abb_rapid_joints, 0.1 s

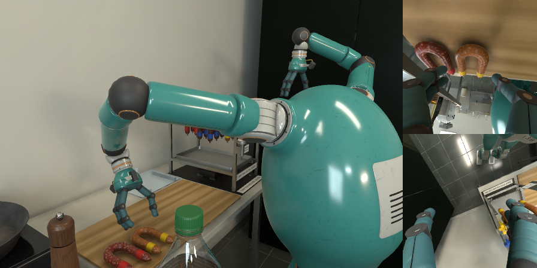R joints 122 91 -65 115 127 -111 -30, 329 -278 402, 0 0 -100, 0 100 0, 126, tips 0 -75 146, 12 74 147, -12 74 147. L joints 85 103 -104 103 -66 87 -61, 231 489 77, -57 -12 -81, 32 -94 -9, 82, tips 0 50 145, 12 -49 147, -12 -49 147. Torso joints 461. Base. Camera -476 757 504, 81 -54 -23, -55 -83 1
T_ROB_R: MoveAbsJ [122.0,91.2,-65.4,115.2,127.0,-110.9,-30.1], vmax, fine, tool0;
T_ROB_R: g_MoveTo 126.1;
T_ROB_R: Set_thumb [0.0,-74.9,145.6];
T_ROB_R: Set_index [11.5,73.7,146.7];
T_ROB_R: Set_middle [-11.5,73.7,146.7];
T_ROB_L: MoveAbsJ [85.1,102.6,-103.6,102.5,-65.8,87.2,-61.0], vmax, fine, tool0;
T_ROB_L: g_MoveTo 81.8;
T_ROB_L: Set_thumb [0.0,49.9,145.5];
T_ROB_L: Set_index [11.5,-49.0,146.6];
T_ROB_L: Set_middle [-11.5,-48.9,146.5];
Set_torso [461.5];
Set_base [0.0,0.0,0.0];

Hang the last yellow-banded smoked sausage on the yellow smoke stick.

T_ROB_R: Set_index [11.5,73.6,146.8];
T_ROB_L: MoveAbsJ [84.6,102.2,-103.7,102.3,-65.9,86.5,-61.1], vmax, fine, tool0;
T_ROB_L: g_MoveTo 81.7;
T_ROB_L: Set_thumb [0.0,50.0,145.4];
T_ROB_L: Set_index [11.5,-48.8,146.6];
T_ROB_L: Set_middle [-11.5,-48.5,146.2];
